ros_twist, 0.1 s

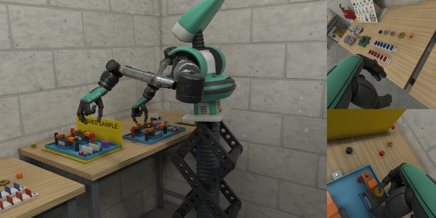R 361 -12 95, -10 -3 -99, 97 24 -10, 22, tips 15 21 124, 15 72 125, 6 44 74, -10 40 66, -21 39 59. L 313 499 224, 0 0 -100, -71 -71 0, 36, tips 15 -21 125, 23 -72 126, 7 -72 126, -10 -40 66, -22 -39 59. Base. Camera -405 1478 502, 38 -90 -20, -92 -38 -3

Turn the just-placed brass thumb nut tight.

right_twist: {linear: {x: 0.003, y: 0.008, z: -0.030}, angular: {x: -0.03, y: 0.01, z: -0.56}}
right_gripper: {position: 0.022}
right_thumb: {thumb_x: 0.000, thumb_y: 0.000, thumb_z: 0.000}
right_index: {index_x: 0.000, index_y: 0.000, index_z: 0.000}
right_middle: {middle_x: 0.000, middle_y: 0.000, middle_z: 0.000}
right_ring: {ring_x: 0.000, ring_y: 0.000, ring_z: 0.000}
right_little: {little_x: 0.000, little_y: 0.000, little_z: 0.000}
left_twist: {linear: {x: 0.000, y: 0.000, z: 0.000}, angular: {x: 0.00, y: 0.00, z: 0.00}}
left_gripper: {position: 0.036}
left_thumb: {thumb_x: 0.000, thumb_y: 0.000, thumb_z: 0.000}
left_index: {index_x: 0.000, index_y: 0.000, index_z: 0.000}
left_middle: {middle_x: 0.000, middle_y: 0.000, middle_z: 0.000}
left_ring: {ring_x: 0.000, ring_y: 0.000, ring_z: 0.000}
left_little: {little_x: 0.000, little_y: 0.000, little_z: 0.000}
cmd_vel: {linear: {x: 0.000, y: 0.000}, angular: {z: 0.00}}
